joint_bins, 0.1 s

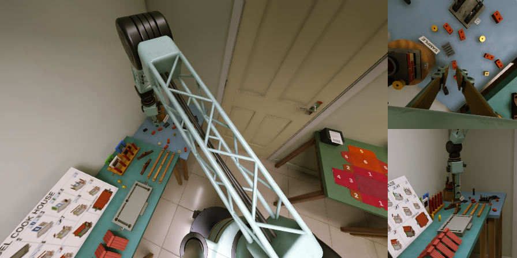R joints -55 66 80 -1 35 -69, 556 741 75, 0 -1 -100, -83 -56 1, 25. Torso joints 255. Camera 47 235 944, 53 20 -82, 35 -94 0

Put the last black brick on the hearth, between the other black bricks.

124 131 120 131 133 109 37 128
